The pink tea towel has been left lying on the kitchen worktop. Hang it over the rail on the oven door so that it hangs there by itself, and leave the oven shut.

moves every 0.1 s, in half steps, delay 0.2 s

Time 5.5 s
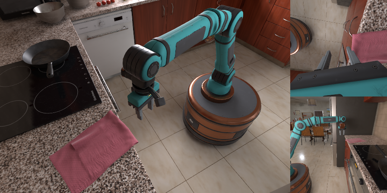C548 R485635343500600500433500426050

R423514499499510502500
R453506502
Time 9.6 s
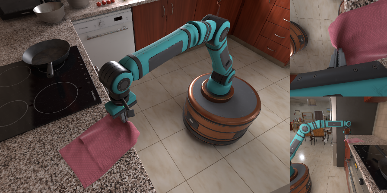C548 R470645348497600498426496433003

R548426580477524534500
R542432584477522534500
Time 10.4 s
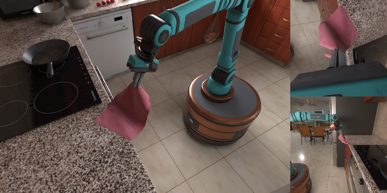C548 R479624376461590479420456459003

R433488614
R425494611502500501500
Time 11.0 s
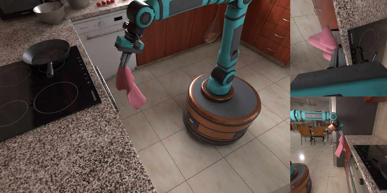C548 R461622405460589479421455459003

R422496609
R422496609
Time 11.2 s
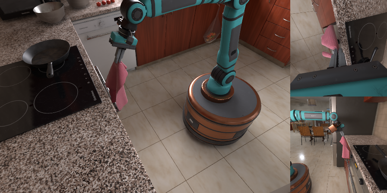C548 R454622414460589479421455459003

R420498608
R415496604
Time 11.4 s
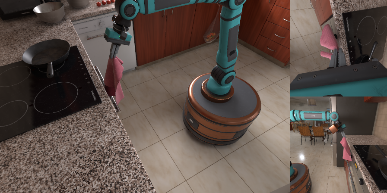C548 R447622423460589479421455459003

R407498593
R396500575
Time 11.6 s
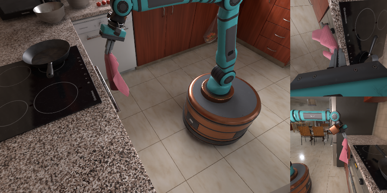C548 R440622432460589479421455459003

R384500553
R376502528
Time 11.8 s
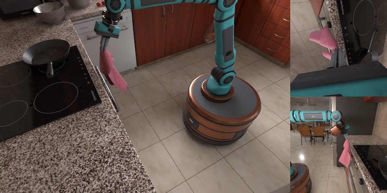C548 R431622439460589479421455459003

R372506508
R376516490
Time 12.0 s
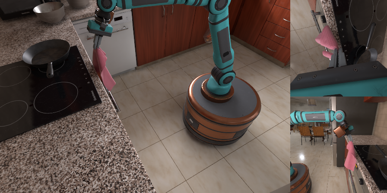C548 R421623443460589480420455459003

R387524482
R413528479
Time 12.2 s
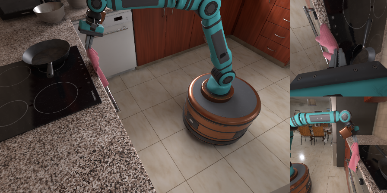C548 R409624442460589480420455459003

R441524481
R471514486
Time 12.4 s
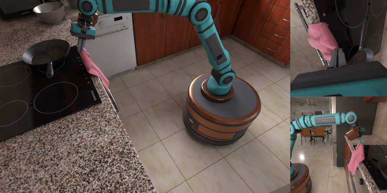C548 R400627440460589480420455459003

hold
hold
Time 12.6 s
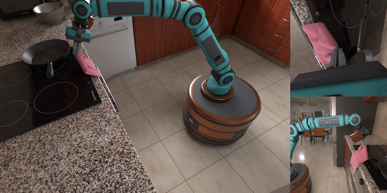C548 R397629439460589480421455459003

hold
R502496501
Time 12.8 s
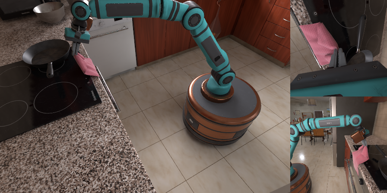C548 R396629438460589480421455459003

hold
hold
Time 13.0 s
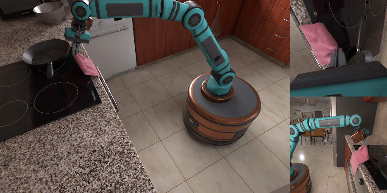C548 R396629438459589480421455459003

hold
hold
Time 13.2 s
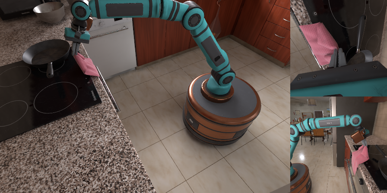C548 R396629438460589480421455459003

hold
R511510505
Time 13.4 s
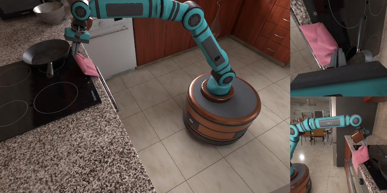C548 R396629438460589480421455459003

R521528512
R539556521
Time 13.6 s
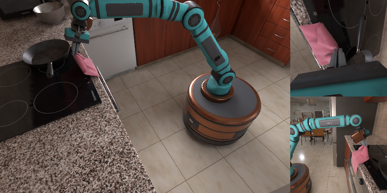C548 R396629438460589480421455459003

R557574529499500502500
R575584538497500507500
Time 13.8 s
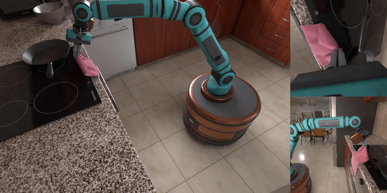C548 R399633440459589479421454459003

R588580544495500511500
R588584544493500514500
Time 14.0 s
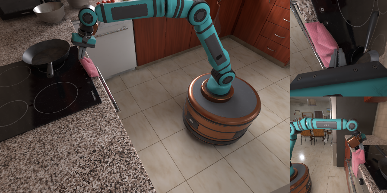C548 R404641442458588479421453460003

R577594539492500516500
R555608528493500514500
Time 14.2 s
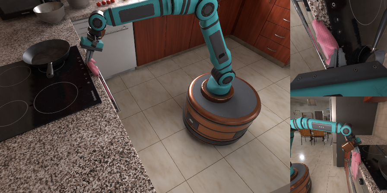C548 R412648446455586477423449461003

R539610521494500513500
R524592514496500509500
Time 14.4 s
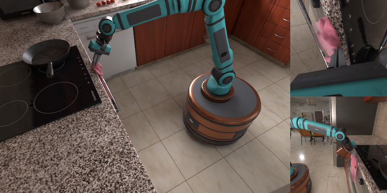C548 R417657449450583475426444462003

R518566509497500507500
R513534506
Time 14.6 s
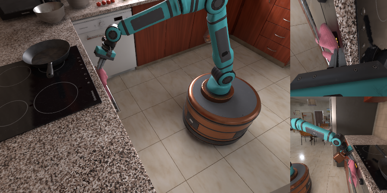C548 R419667450448581473428442463003

hold
hold
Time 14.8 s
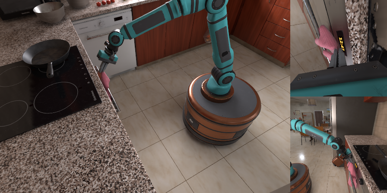C548 R421671451447580473429440463003

hold
hold
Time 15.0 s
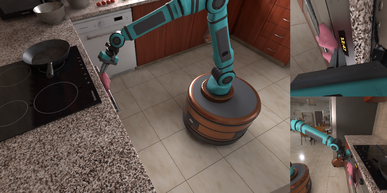C548 R421672451447580473429440463003

hold
hold
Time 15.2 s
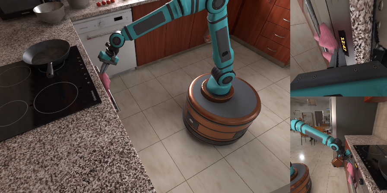C548 R421672451447580473429440463003

hold
hold
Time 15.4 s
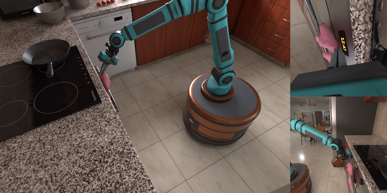C548 R421672451447580473429440463003

R513510506
R527526513501500498500
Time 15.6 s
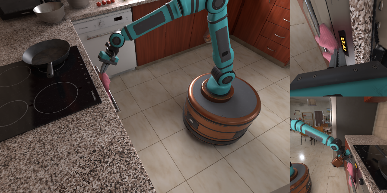C548 R421672451447580473429440463003

R548552525503500495500
R564572533504500491500
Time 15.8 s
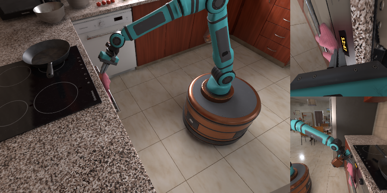C548 R422673452447580473429440463003

R573592537505500489500
R573604537506502487500
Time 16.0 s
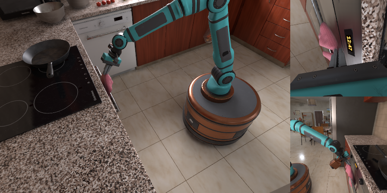C548 R427679454449582474427442463003

R561610531505500489500
R543612522507500490500
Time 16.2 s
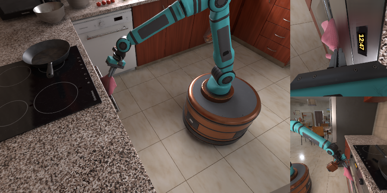C548 R433688457451584475425445462003

R519602511504500491500
R498590499503500493500
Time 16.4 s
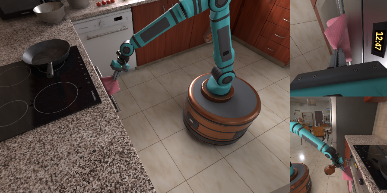C548 R437698459454586476424448461003

R480578491503500495500
R470572484
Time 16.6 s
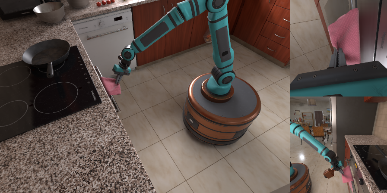C548 R438706460456587478422451461003

R468562483
R473550487501500498500
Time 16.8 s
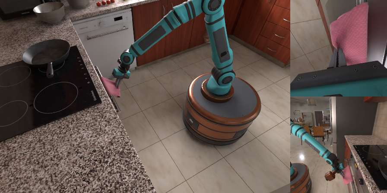C548 R435713458457588478422452460003

R484528492
R493512497
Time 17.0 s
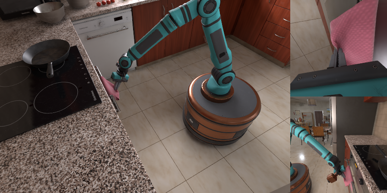C548 R433718457458588478422452460003

hold
hold
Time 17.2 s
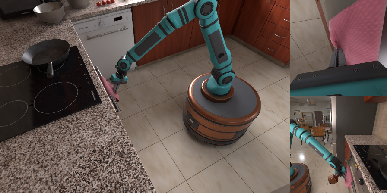C548 R432720456458588479421453460003

R502496501
hold
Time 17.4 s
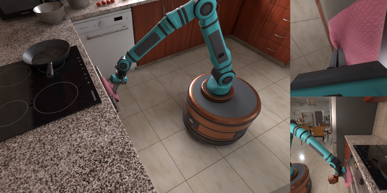C548 R431720456458588479421453460003

hold
hold
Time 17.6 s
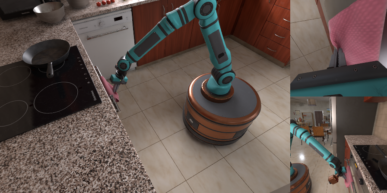C548 R431720456458588479421453460003

hold
R502496501500500500540
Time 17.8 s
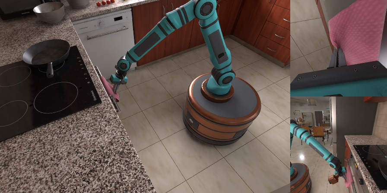C548 R431720456458588479421453460003

R502496501500500500540
R502496501500500500534
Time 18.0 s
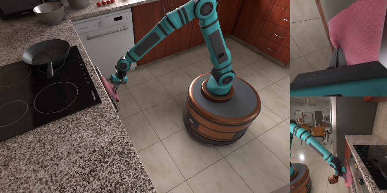C548 R432720456458588479421453460010

hold
hold
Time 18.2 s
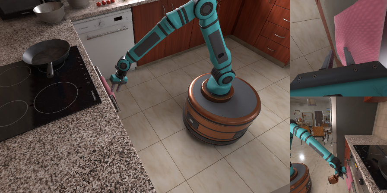C548 R432720456458588479421453460045

hold
R509496504
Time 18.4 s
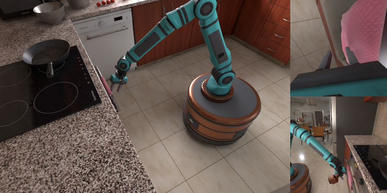C548 R432720456458588479421453460044

R520494509
R541490522
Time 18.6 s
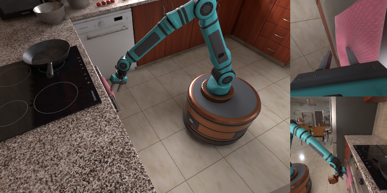C548 R432720456458588479421453460044

R562484532
R582474541
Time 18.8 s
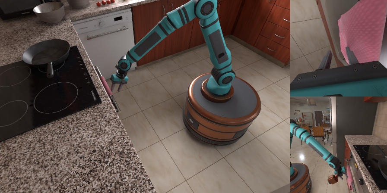C548 R434720458458588479421453460044

R591460546
R593452546
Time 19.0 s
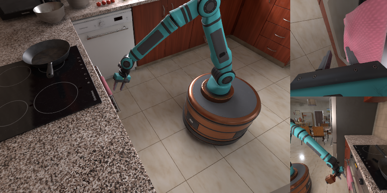C548 R440718461458588478421453460044

R589448545
R577454539
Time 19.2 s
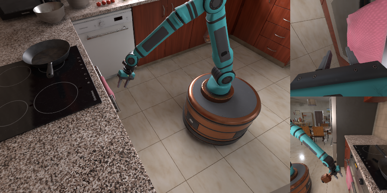C548 R448714465458588478422453460044

R559462530
R537474520
